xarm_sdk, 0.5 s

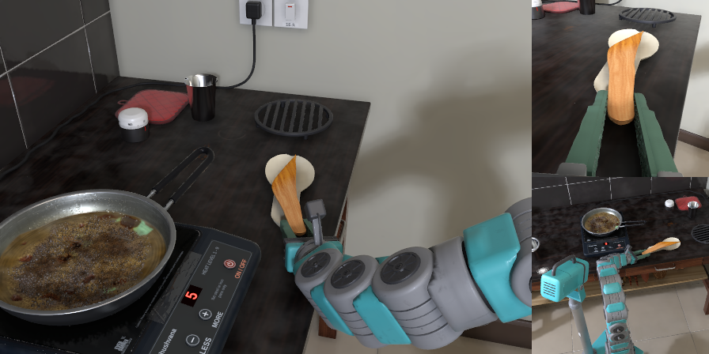R 566 160 780, 90 -33 -29, -36 -93 -7, 26. Camera -78 581 1366, 73 -42 -54, -50 -87 -1
arm.set_servo_cartesian([565.7, 159.8, 779.8, -166.4, -72.7, -34.5])
arm.set_gripper_position(281)

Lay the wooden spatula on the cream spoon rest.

arm.set_servo_cartesian([565.6, 160.0, 780.1, -166.3, -72.8, -34.5])
arm.set_gripper_position(472)
